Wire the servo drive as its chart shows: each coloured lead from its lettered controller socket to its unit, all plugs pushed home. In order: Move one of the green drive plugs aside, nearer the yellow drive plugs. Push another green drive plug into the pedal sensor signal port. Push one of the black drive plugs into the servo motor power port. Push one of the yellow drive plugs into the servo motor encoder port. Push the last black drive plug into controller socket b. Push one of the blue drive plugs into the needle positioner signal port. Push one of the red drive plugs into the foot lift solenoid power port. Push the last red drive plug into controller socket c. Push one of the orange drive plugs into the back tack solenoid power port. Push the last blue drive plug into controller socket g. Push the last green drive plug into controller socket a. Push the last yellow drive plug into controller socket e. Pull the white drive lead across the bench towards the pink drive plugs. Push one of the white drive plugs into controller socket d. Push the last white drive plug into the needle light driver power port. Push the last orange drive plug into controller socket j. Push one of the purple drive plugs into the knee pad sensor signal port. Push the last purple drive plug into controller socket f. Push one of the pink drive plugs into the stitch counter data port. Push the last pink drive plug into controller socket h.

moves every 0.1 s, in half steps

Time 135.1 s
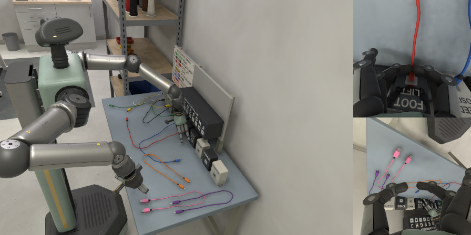C535 R476715420515592535419492557016t500482629i523602629m500516630r477603629e402621364 L526744552514599496462509592000t500510629i523423646m500492631r477416643e450643575

L521494515
L519494511
L522494514
L527494517
L502502501500500500500
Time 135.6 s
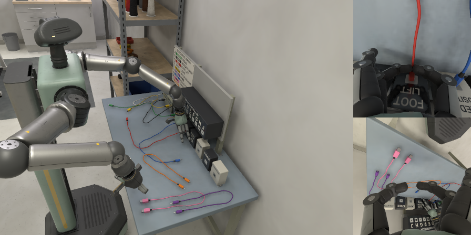C535 R475714420516592535419492557016t500482629i523602629m500516630r477603629e402621364 L527744553513599496463509592000t500510629i523423646m500492631r477416643e451644572

hold
hold
hold
hold
hold
